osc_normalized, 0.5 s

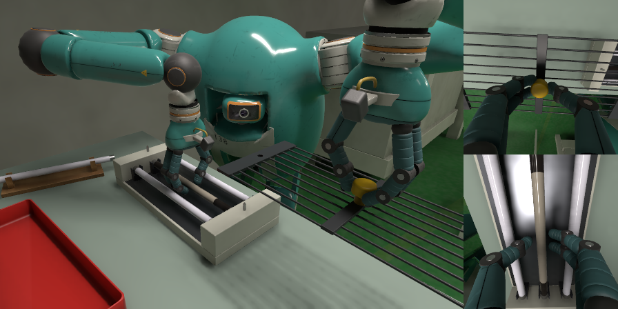R 359 -26 51, 0 0 -100, 91 -41 -1, 25, tips 0 -22 145, 12 21 147, -12 21 147. L 507 305 204, 1 0 -100, -41 -91 0, 17, tips 0 18 145, 12 -15 146, -12 -18 147. Base. Camera 874 281 406, -83 -34 -44, -38 93 1

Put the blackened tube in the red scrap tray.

[0.000, 0.000, 0.000, 0.000, 0.000, 0.000, 0.77, 0.000, 0.033, -0.001, 0.000, -0.033, -0.001, 0.000, -0.033, -0.001, 0.000, 0.000, 0.000, 0.000, 0.000, 0.000, 0.97, 0.000, 0.000, 0.000, 0.000, 0.000, 0.000, 0.000, 0.000, 0.000, 0.000, 0.000, 0.000]
